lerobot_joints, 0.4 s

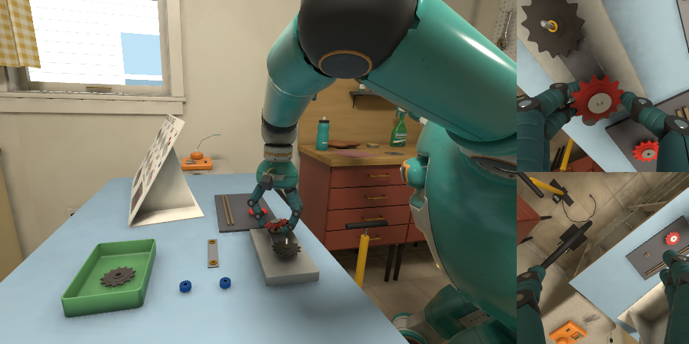R joints 135 64 -67 87 116 -115 -29, 479 -167 341, 0 0 -100, 0 100 0, 126, tips 0 -75 146, 12 74 147, -12 74 147. L joints 127 80 -105 122 -80 70 67, 437 223 57, 1 0 -100, 100 5 1, 37, tips 0 29 145, 12 -26 146, -12 -25 146. Torso joints 400. Base. Camera 253 725 318, 40 -88 -26, -91 -42 3
{"right_j1.pos": 135.0, "right_j2.pos": 63.7, "right_j3.pos": -67.2, "right_j4.pos": 86.5, "right_j5.pos": 115.5, "right_j6.pos": -114.7, "right_j7.pos": -29.2, "right_grip.pos": 100, "right_thumb_x.pos": 0.0, "right_thumb_y.pos": -74.9, "right_thumb_z.pos": 145.6, "right_index_x.pos": 11.5, "right_index_y.pos": 73.6, "right_index_z.pos": 146.7, "right_middle_x.pos": -11.5, "right_middle_y.pos": 73.6, "right_middle_z.pos": 146.7, "left_j1.pos": 126.6, "left_j2.pos": 79.5, "left_j3.pos": -104.7, "left_j4.pos": 121.8, "left_j5.pos": -79.8, "left_j6.pos": 69.6, "left_j7.pos": 67.0, "left_grip.pos": 29, "left_thumb_x.pos": 0.0, "left_thumb_y.pos": 28.6, "left_thumb_z.pos": 145.2, "left_index_x.pos": 11.5, "left_index_y.pos": -25.8, "left_index_z.pos": 145.6, "left_middle_x.pos": -11.5, "left_middle_y.pos": -25.4, "left_middle_z.pos": 145.9, "t1.pos": 400.5, "forward.pos": 0.0, "left.pos": 0.0, "turn_left.pos": 0.0}

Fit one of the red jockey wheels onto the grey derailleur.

{"right_j1.pos": 135.0, "right_j2.pos": 63.7, "right_j3.pos": -67.2, "right_j4.pos": 86.5, "right_j5.pos": 115.5, "right_j6.pos": -114.7, "right_j7.pos": -29.2, "right_grip.pos": 100, "right_thumb_x.pos": 0.0, "right_thumb_y.pos": -74.9, "right_thumb_z.pos": 145.6, "right_index_x.pos": 11.5, "right_index_y.pos": 73.6, "right_index_z.pos": 146.8, "right_middle_x.pos": -11.5, "right_middle_y.pos": 73.6, "right_middle_z.pos": 146.8, "left_j1.pos": 126.5, "left_j2.pos": 79.6, "left_j3.pos": -104.8, "left_j4.pos": 122.0, "left_j5.pos": -79.9, "left_j6.pos": 69.5, "left_j7.pos": 67.0, "left_grip.pos": 36, "left_thumb_x.pos": 0.0, "left_thumb_y.pos": 32.8, "left_thumb_z.pos": 144.5, "left_index_x.pos": 11.5, "left_index_y.pos": -30.4, "left_index_z.pos": 145.6, "left_middle_x.pos": -11.5, "left_middle_y.pos": -31.2, "left_middle_z.pos": 146.0, "t1.pos": 400.5, "forward.pos": -0.2, "left.pos": 0.0, "turn_left.pos": 0.0}
